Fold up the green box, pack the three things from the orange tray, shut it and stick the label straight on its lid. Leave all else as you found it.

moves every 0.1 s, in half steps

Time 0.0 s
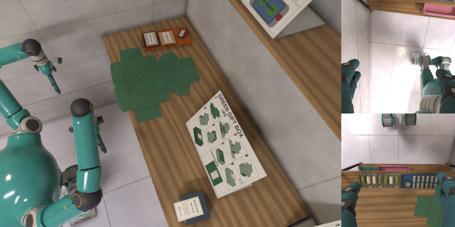C562 R430729343500600500458500591126t500425646i512574647m488574647e436706277 L357743424500600500542500409126t500575645i512426647m488426647e289712414

hold
hold
R500502500e502496498 L500502500e498496502
Re502492496 Le496492502
Re505490494 Le496486504
Re505486492 Le493484505
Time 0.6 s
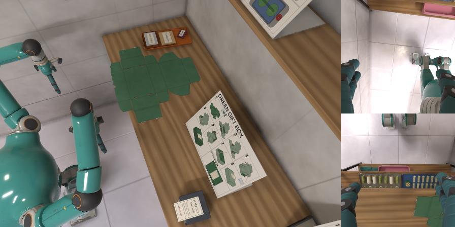C562 R430729342500600500458500591126t500425646i512574647m488574647e436704276 L357743424500600500542500409126t500575645i512426647m488426647e288711414

Re505482492 Le493480505
Re507480491 Le491478505
R502502500e507478491 L502502500e491474505
Re507476491 Le491472505
Re505476490 Le491470505
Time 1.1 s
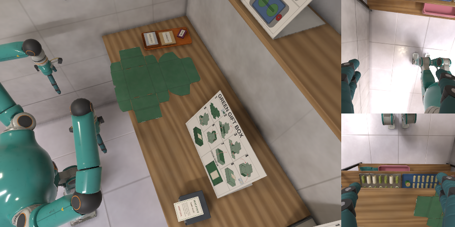C562 R430729343500600500458500591126t500425646i512574647m488574647e438699274 L357743424500600500542500409126t500575645i512426647m488426647e286704415

Re505474490 Le491470505
Re505474492 Le493468505
Re505474492 Le494468503
Re505474492 Le494468503
Re503474492 Le495468506
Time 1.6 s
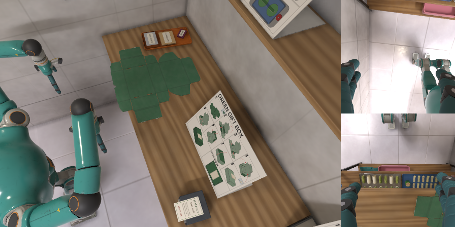C562 R430730342500600500458500591126t500425646i512574647m488574647e439691271 L357743424500600499542500409126t500575645i512426647m488426647e284696417

Re503474494 L500500500e495470506
R500498502e502478496 Le498474504
Re500482496 L500498500e498478504
Re500484496 Le498484504
R500498500
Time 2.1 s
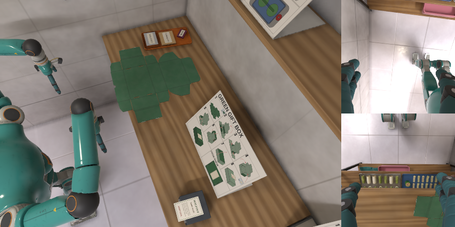C562 R430729343500600500458500591126t500425646i512574647m488574647e439685270 L357743424500600499542499409126t500575645i512426647m488426647e283689418

Re500492498 L500498500e498492500
hold
hold
hold
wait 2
B503503499
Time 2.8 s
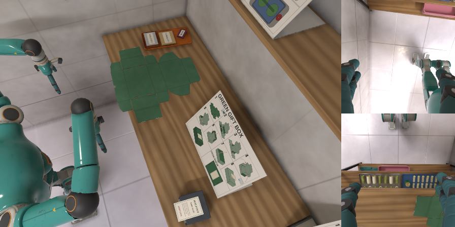C562 R430729343500600500458500591126t500425646i512574647m488574647e439685270 L357743424500600499542499409126t500575645i512426647m488426647e283688418

B507508498
B512513497
B517518496
B521523495
B524527494
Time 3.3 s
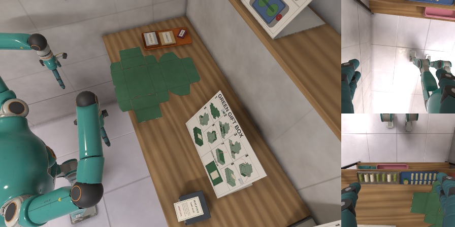C562 R434729351500600500459500591126t500425646i512574647m488574647e442685279 L362743433500600500541500409126t500575645i512426647m488426647e288688429

R500500502 B527530493
B530533492
B532534491
B533535491
B533535491
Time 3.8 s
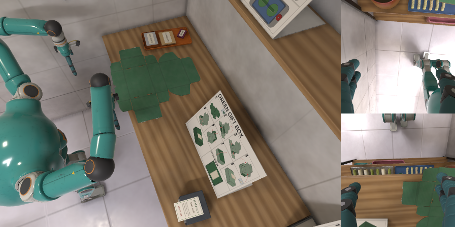C562 R443729372500600500462500593126t500425646i512574647m488574647e449685299 L374743456500600499538500408126t500575645i512426647m488426647e299688454

B532534492
B531533492
B528531493
B525528493
B522524494
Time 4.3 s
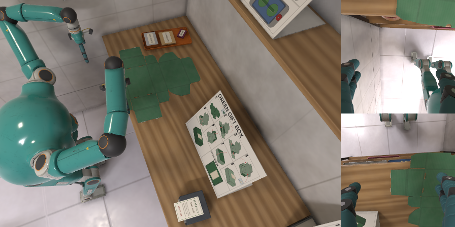C562 R453729391500600500465500594126t500425646i512574647m488574647e456685318 L386743478500600499536499407126t500575645i512426647m488426647e311688477

B518519495
B514515497
B509510498
hold
hold
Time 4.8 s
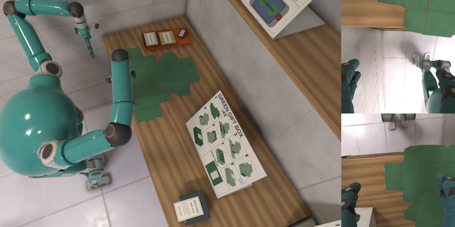C562 R457729399500600499466500594126t500425646i512574647m488574647e460685326 L391743486500600499535499406126t500575645i512426647m488426647e316688487

hold
hold
hold
hold
hold
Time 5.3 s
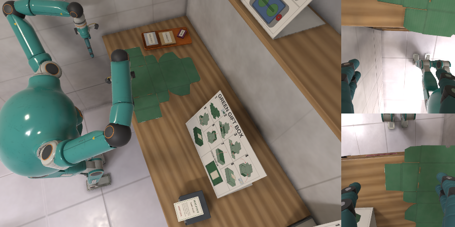C562 R457729399500600500466500594126t500425646i512574647m488574647e459685325 L391743486500600499535499406126t500575645i512426647m488426647e316688486

R488514503504532498500t500502500i500498500m500498500 L531508515498500500500t500497500i500503500m500503500
R475526510508562497500t500511500i500489500m500489500 L563516534496502500500t500489500i500511500m500511500
R473532514511574495500t500512500i500488500m500488500e491486487 L574522541496502500500t500488500i500512500m500512500
R473532512513574495500t500510499i500489499m500489499e487480491 L573522539498502498500t500489500i500511500m500511500
R471530509513574495500t500508499i500490499m500490499e486480495 L573520537498502498500t500492500i500511500m500511500
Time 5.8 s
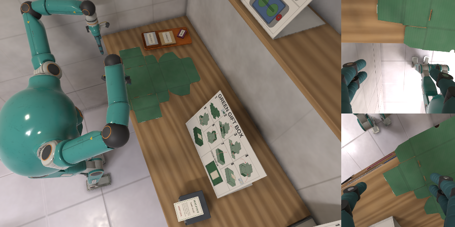C562 R451736401505600506517493598107t500437646i512561647m488561647e458682323 L405747494501600497533497406107t500563646i512438647m488438647e331698499

R471530509510574497500t500506500i500489500m500489500e494492503 L573518539498502498500t500494500i500511500m500511500
R473532512510576497500t500506500i500488500m500488500e499498512 L572522541496500498500t500495500i500511500m500511500e596614543
R473532512511576495500t500506500i500487500m500487500e496496518 L575522537496502500500t500495500i500504500m500504500e588572520
R471530511513574495500t500507500i500488500m500488500e498500524 L573518535t500493500i500504500m500504500e578536505
R469530509513574495500t500508500i500488500m500488500e497502528 L571518535500502498500t500496500i500500499m500500499e570518499
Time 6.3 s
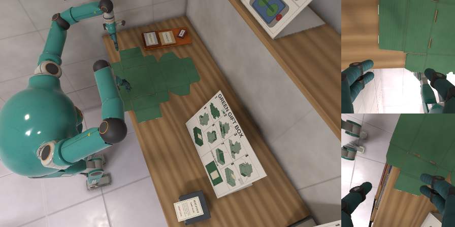C562 R443744404515598509576482563081t500446646i512544646m488544646e456680327 L425752505501600493532492405087t500554646i512450647m488450647e356723510

R471530511512574497500t500509500i500488500m500488500e499506536 L573518537498502498500t500497500i500507500m500507500e565508494
R473530514510576497500t500509500i500495500m500495500e492498539 L573518539498502498500t500500499i500502500m500502500e567500490
R473532512511576495500t500509500i500495500m500495500e494504548 L574518541498502498500t500498499i500503500m500503500e568494486
R471532511511574495500t500509500i500497500m500497500e492504547 L572518541498502498500t500487500i500508500m500508500e570498480
R471532511512574497500t500501500i500499500m500499500 L573516539498502496500t500497500i500499500m500499500
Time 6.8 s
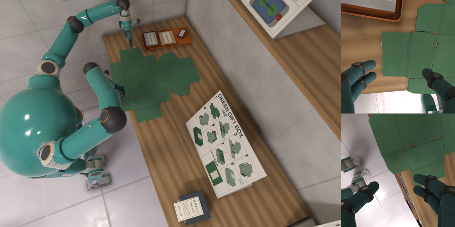C562 R435753407525597505597475497057t500459646i512534647m488534647e454681339 L445757515502599489530489405076t500548645i512455647m488455647e375724506

R475528512511570495500t500506499i500493499m500493499 L567516536i500497500m500497500
R483516508506544497500t500503500i500499500m500499500 L540508524500502498500
Rt500505500 L513502509
Ri500499500m500499500 Lt500501500
Rt500511498i500492498m500492498 Lt500501500
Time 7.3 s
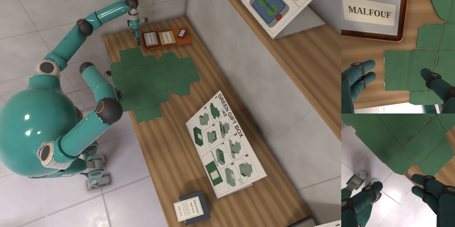C562 R432757409528596501590474464049t500465645i512531646m488531646e451680346 L455759520503599488529487405078t500548645i512453647m488453647e386724502

Rt500501500i500501500m500501500 L500506502
Rt500500501 L500538498
Rt500497501i500505501m500505501 L501570492
L501574492
L501562494
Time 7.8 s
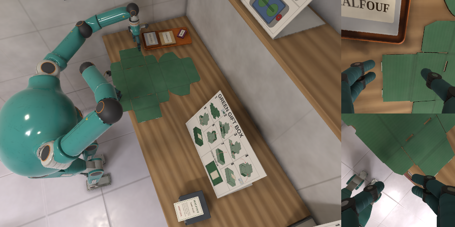C562 R432757409528596501590474464047t500467646i512531646m488531646e451680345 L455772519503599488529488405079t500549645i512453647m488453647e384730504

L503548494
L503536490
L503520484
L506506476
L511502465
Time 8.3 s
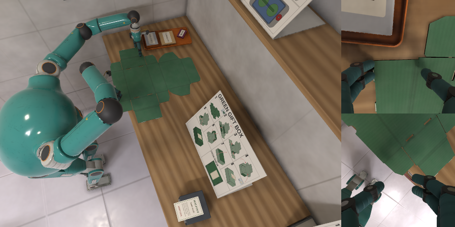C562 R432756409528596501590474464047t500467646i512532646m488532646e451680345 L456779516504599488529488405080t500549645i512452646m488451646e382733504

L514502455
L517502447
L517502443i500501500m500502500
L517502443
L515502447
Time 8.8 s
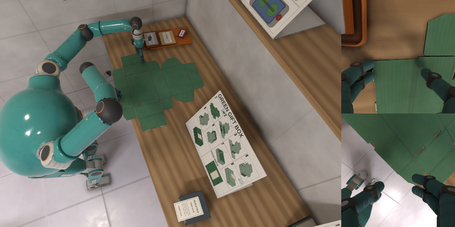C562 R432756409528596501590474464047t500467646i512532646m488532646e451680346 L460779502503599489529488405080t500549645i512452646m488452646e385734503

L512502457m500502501
L509502469
L508502481
L505498488500500500500t500503500i500497500m500499500
L503478492m500499500
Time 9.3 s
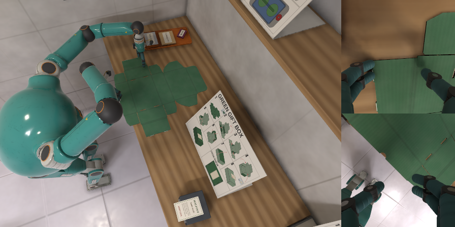C562 R432757409528596501590474464047t500467646i512532646m488532646e451680346 L462779494503599489529489405080t500549645i512452646m488451647e387735502

L501456488502500500500t500505500i500496500m500497500
L499452450508500501500t500512500i500489500m500488500
L499462405514500503500t500512500i500486500m500485500
L501468386516500503500t500512500i500489500e538468477
L503472386514500503500e543452472
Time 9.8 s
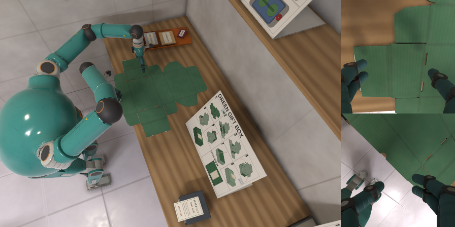C562 R432756409528596501590474464047t500467646i512532646m488532646e451679346 L462769477501600498529498404108t500563646i512438647m488438647e393729499

L509480384508500503500e552456463
L517492381504500502500t500501500e559464453
L527500386t500499500
L530508394500500500500
L520506434
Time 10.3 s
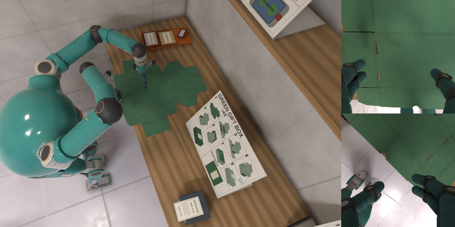C562 R432756409528596501590474464047t500467646i512532646m488532646e451680346 L468767446499600503529503404112t500566646i512436647m488436647e409722486

L506502478
hold
hold
R510528499499496492500 L510534501500496500500
R520556498497492486500 L518564502500492500500
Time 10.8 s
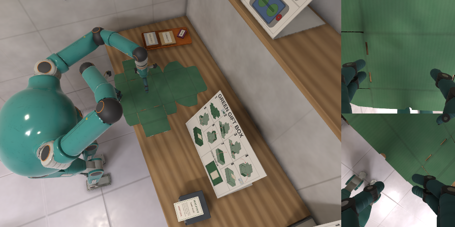C562 R433759408530595501589472465047t500467646i512532646m488532646e451680346 L469770443499600503531503405112t500565646i512436647m488436647e411724484

R524566498496492484500 L512564503
R522562500496492484500 L504540502
R516562501496492482500 L500528500
R514562503496496484500e488520547 L500522498
R514556505497496486500 L496524500
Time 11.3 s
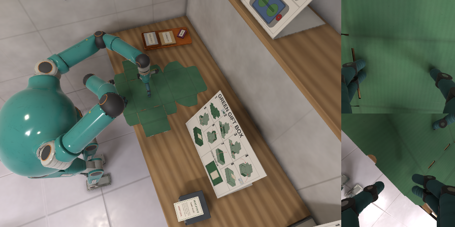C562 R438776409545589499586456473047t500467646i512532646m488532646e450686357 L471780443500600502533502406111t500565645i512436647m488436647e411729485

R518546506499496490500 L494532499
R522526504498496496500 L494532497
R526508502500494498500t500501500 L494532497
R522492498502492500500t500504499i500497500m500497500 Lm500501500
R518480498502488502500t500509498i500494499m500494499
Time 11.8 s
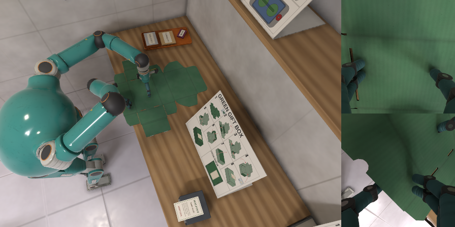C562 R443782409549587501585452478047t500467646i512531646m488531646e451690358 L471781443502600500533499406112t500564645i512436647m488435646e410730486

R516472498501480506500t500517496i500488498m500488498 Lt500501501
R518468496503474510500t500520495i500488497m500488497 Lm500502501
R531460491501468512500t500522493i500487497m500487497 Lt500501501
R542452486501464512500i500491497m500491497 Lt500500501m500502501
R556450485501462512500t500494503i500506503m500506503e521490400
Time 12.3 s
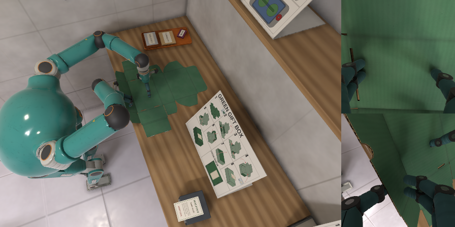C562 R449773408539591514592460500015t500483642i512515643m488515643e458687341 L471781443502600500534499406113t500566645i512436646m488435646e410730486

R568454486499458510500t500489505 Lm500502501
R575468495499462508500t500489504
R576484503499466508500t500497501
R571500511497472508500t500502500 Lt500499500
R563510514497480506500t500506499
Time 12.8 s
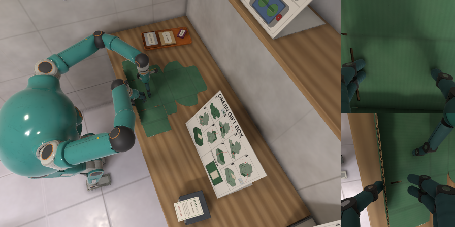C562 R466766408525594524590468531041t500466647i512524647m488524647e464691323 L471781443502600500534499406113t500566645i512436647m488435646e410730486

R551516515497484506500t500507499 Lt500499501
R537518512498488504500t500509499 Lm500503501
R524514506t500509499 Lt500498501
R510504501t500510498e498496502 Lt500498501
R484490495500496502500t500509498e492484495 Lm500503502
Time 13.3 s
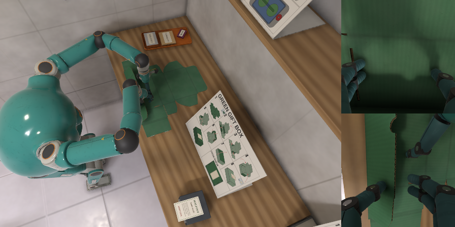C562 R473770410520595524587472539036t500471647i512524647m488524647e466696324 L471781443501600500534499406113t500566645i512436647m488435646e410730486

R459482486497492506500t500508498
R446492479495490508500t500506498
R442508473495490510500 Lt500498501
R462530454495488512500 Lm500504501
R487544441493486511500t500501500
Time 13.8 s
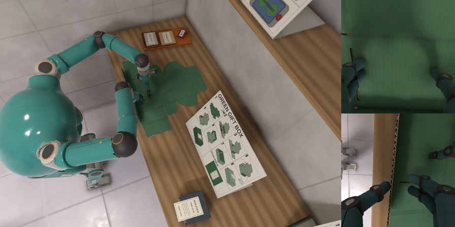C562 R460770402511597522585480548028t500479644i512524647m488524647e465695318 L471781443501600500534500406113t500566645i512436647m488435647e410730485

R500534458t500498501
Rt500496501 Lt500497502
Rt500496501
Lm500505501
Rt500498500
R502502500t500499500
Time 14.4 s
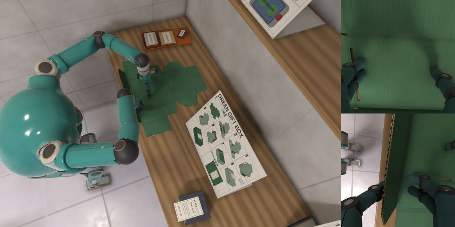C562 R460774397507598520584483552032t500475645i512524647m488524647e466697314 L471781443501600500534499406113t500566646i512436647m488435646e410730486

R515510485498496502500
R540526458493492505500e501512466 Lt500496501
R558522459492482503500e503516470
R559500495494468497500
R551484531498454496500 Lt500496501
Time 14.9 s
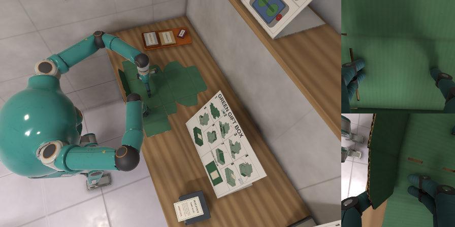C562 R468778390504599517578487561033t500474645i512524647m488524647e467700309 L471781443502600499534499406113t500566646i512436647m488435646e410730486

R543482552503440494500 Lm500506502
R530484563505432494500
R512486567506432497500e507514551
R495490570508434497500t500502500
R478492568508438497500 Lm500507502
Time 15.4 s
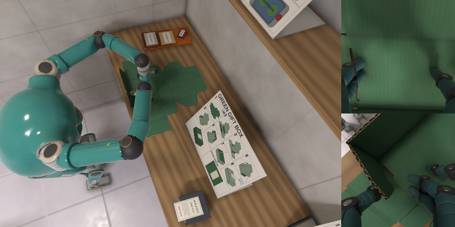C562 R474773408496598521525481595034t500473646i512524647m488524647e469705322 L471781443501600500534499406113t500565645i512436647m488435646e410730486

R462500561509444495500
R449506549509450493500t500503500
R442512537507458493500t500503499e497502528
R439516524505464492500 Lm500507502
R453516512505474494500
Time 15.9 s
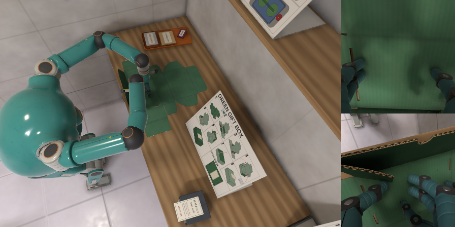C562 R460774420491597524480475595032t500476645i512524647m488524647e469708332 L471781443501600500534499406113t500566645i512436647m488435646e410730486

R476510504502486496500 Lm500508502
R500486496500502500500 Lt500495501
R519450490497516506500t500499500
R528422483495532508500
R529410473489550509500e481442484 Lt500495502
